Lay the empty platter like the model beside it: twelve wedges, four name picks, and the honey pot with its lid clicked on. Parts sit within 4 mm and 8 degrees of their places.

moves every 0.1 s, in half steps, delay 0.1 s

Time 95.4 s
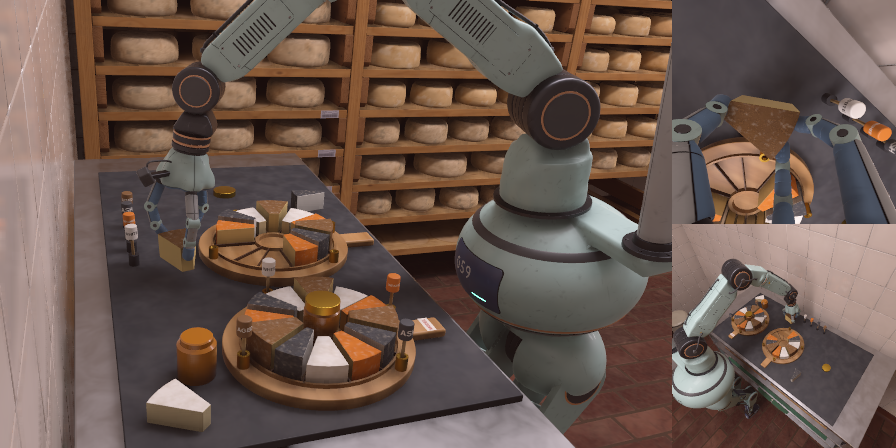C524 R442619505486599495448497585059t500430647i517510646m481509646e517503511

R527482521501414492500
R527484519499412492500
R525484519497412493500
R525482519494414497500
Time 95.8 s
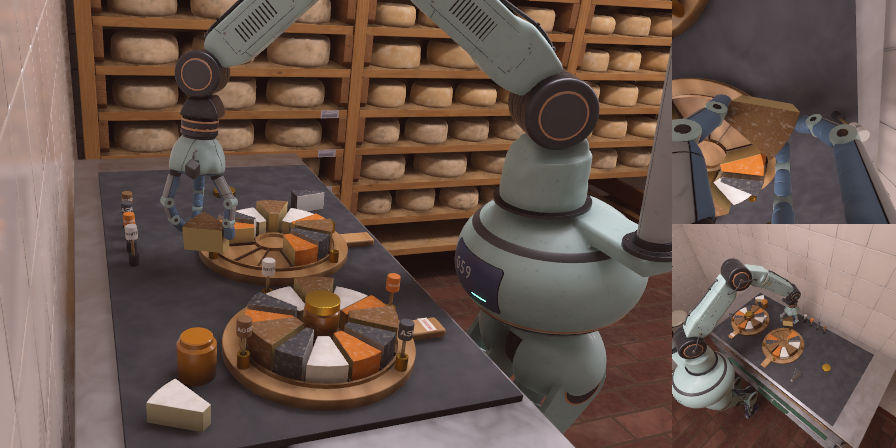C524 R448616509496599490406500535059t500430647i517510646m481509646e518501514

R527482521492414497500
R530480524489414496500
R532484524488418498500
R531504522490438500500
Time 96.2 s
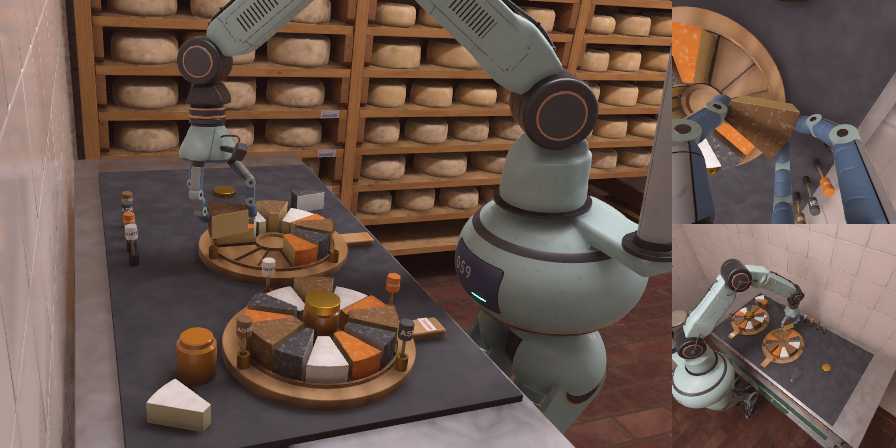C524 R454612514507599485405502470059t500430647i517510646m481509646e519499518

R525524517492458499500
R515522509496478499500
hold
R500498500
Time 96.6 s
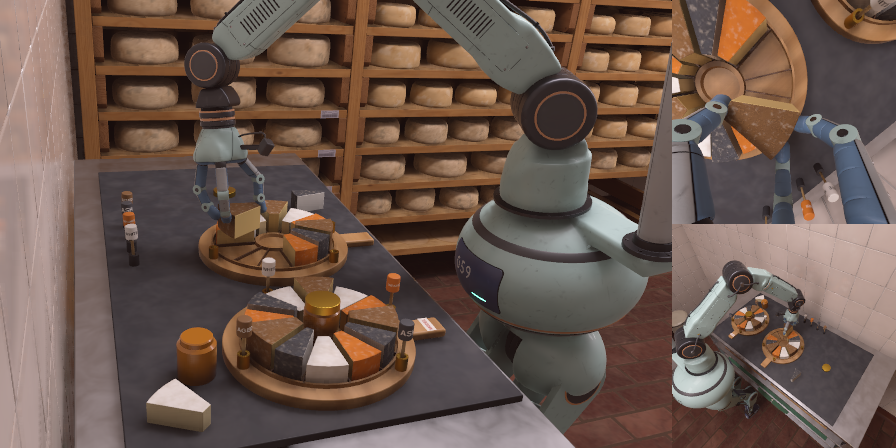C524 R460615517512598483420499439059t500430647i517510646m481509646e519500520

hold
R500502500
R498522500502500498500
R496542497
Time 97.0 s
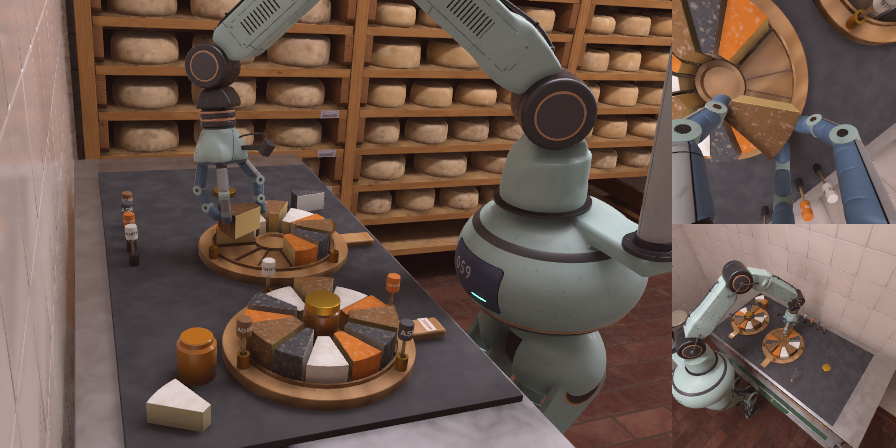C524 R460615517512598483421499439059t500430647i517510646m481509646e519500520

R496546497
R500538500
R502524500
R502510502
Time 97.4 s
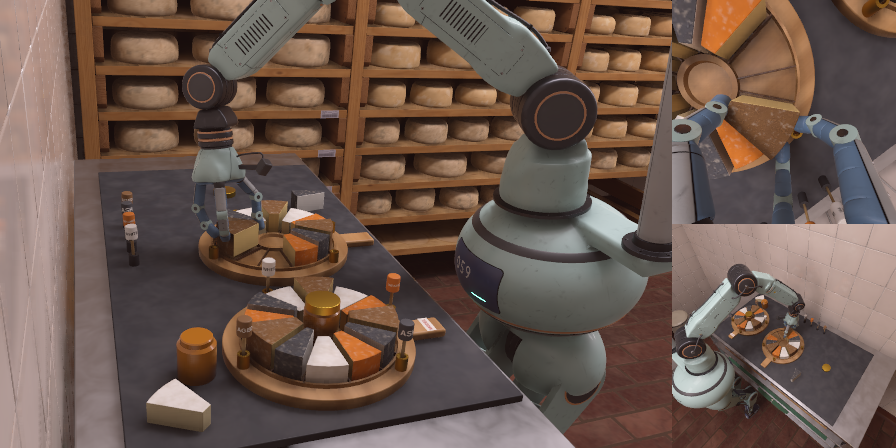C524 R459624517513598484421500439059t500430647i517510646m481509646e515505520

hold
hold
hold
Rt500500501i504502499m496502499
Rt500502502
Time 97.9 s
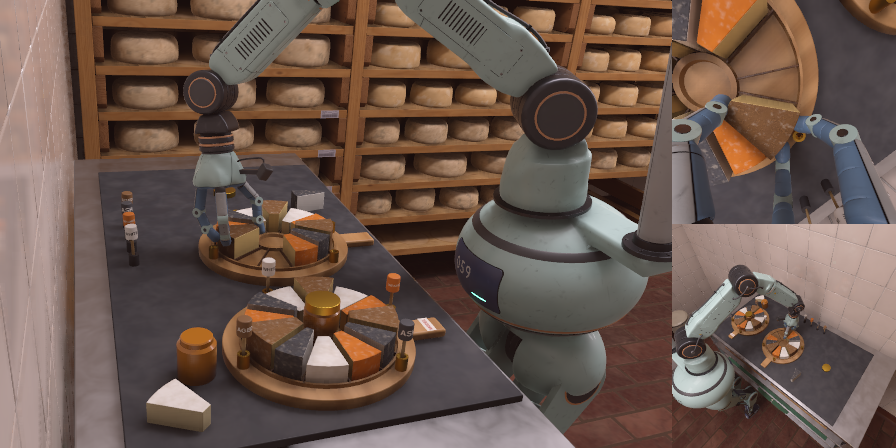C524 R459625517513598484421500439058t500430647i517510646m481509646e515506520

Ri504502499m496502499
Rt500503502i506502500m495502500
R500502498t500500501i507502500m494502500
Rt500497500i507501501m494502501
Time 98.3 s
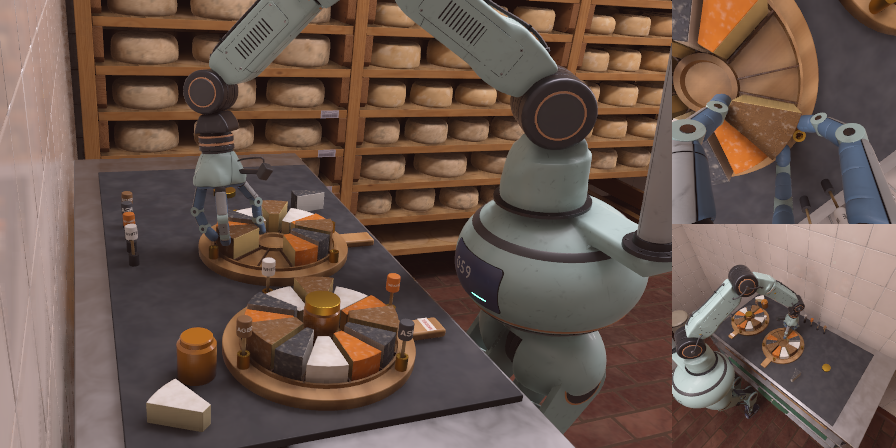C524 R459625517513598484421500439066t500429648i522513645m476512645e515506520

R500502500t500493499i502500502m499500501
Rt500490497i497499501m503499501
Rt500491497
Rt500495498m504500500
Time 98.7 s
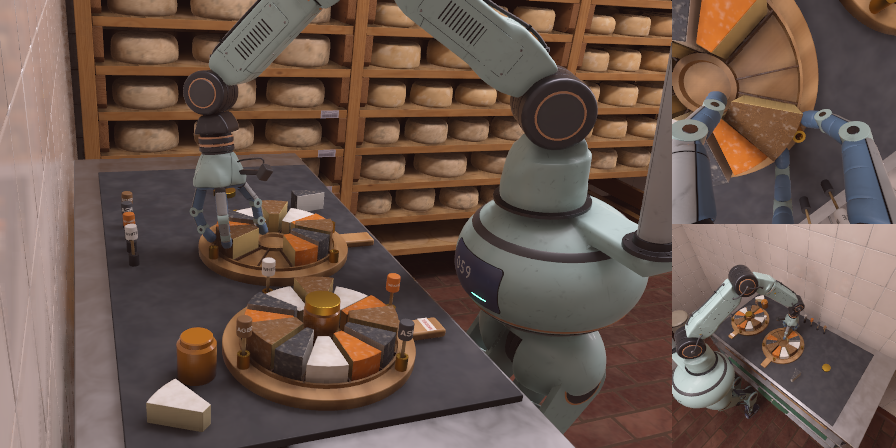C524 R459625517513598484421500439076t500422647i526513647m473513646e515506520

Ri498500500
hold
R500496500t500501500
R501470504
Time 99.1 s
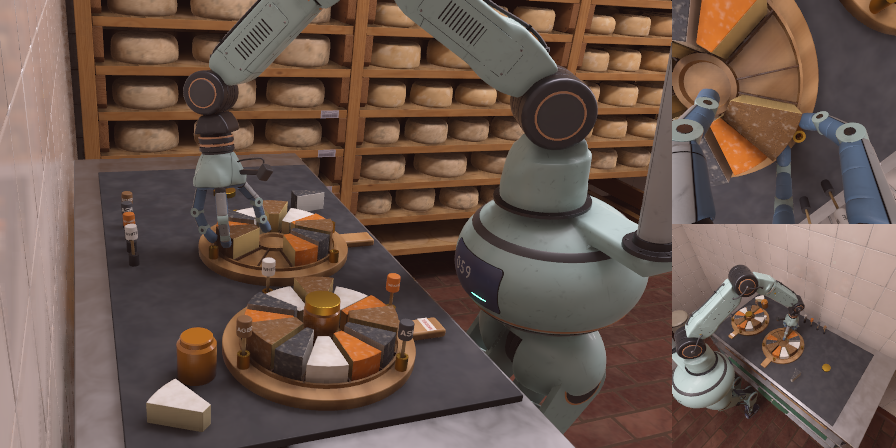C524 R459625517513598484421500439075t500417646i523513647m476513646e515506520

R505446515
R521452552504504503500
R539474590506508503500
R547490612508512503500
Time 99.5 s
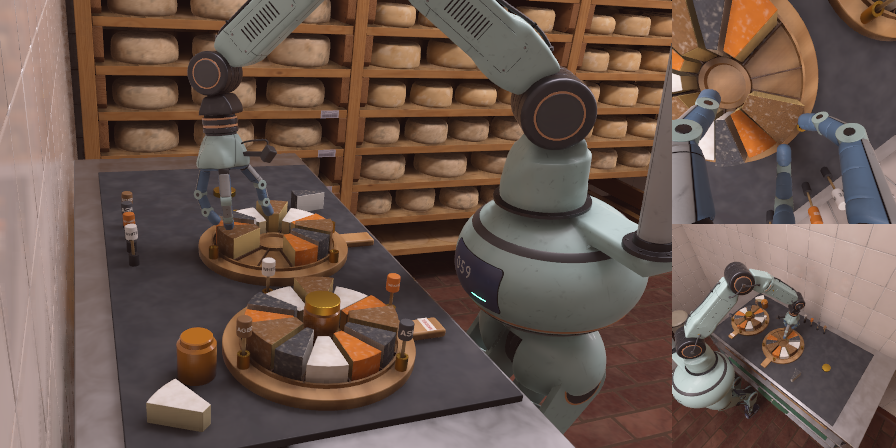C524 R461617522511598485420500440074t500418646i523513647m477513646e519500522

R546500616509514504500
R546502616511516504500
R548504616511518504500
R549502614511518504500
